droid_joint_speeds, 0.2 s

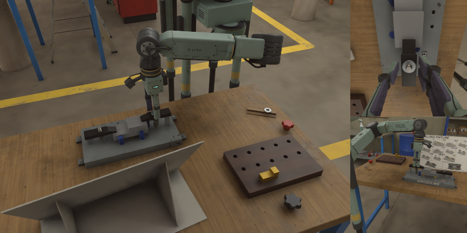R joints 4 114 79 100 65 96 -15, 469 -406 114, 0 1 -100, -100 5 0, 40. Torso joints 558. Base. Camera 1218 -601 731, -72 26 -65, 36 93 -2

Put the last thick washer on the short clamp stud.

[-0.06, 0.08, -0.13, -0.04, -0.11, 0.11, 0.04, 0.66, 0.001, 0.000, 0.000, 0.00]
